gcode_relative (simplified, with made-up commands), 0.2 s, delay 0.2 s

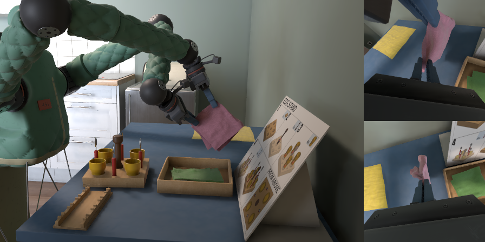R 845 -65 211, 50 6 -86, 12 -99 0, 3. L 779 -79 150, 55 63 -55, 45 -78 -44, 12. Base. Camera 994 -1276 419, -21 95 -22, 98 22 2

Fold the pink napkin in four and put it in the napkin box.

T1 G91 G1 X0.0 Y0.0 Z0.0 A0.0 B0.0 C0.0 S0.4
T2 G91 G1 X0.2 Y-0.5 Z0.4 A0.0 B0.0 C0.0 S5.1
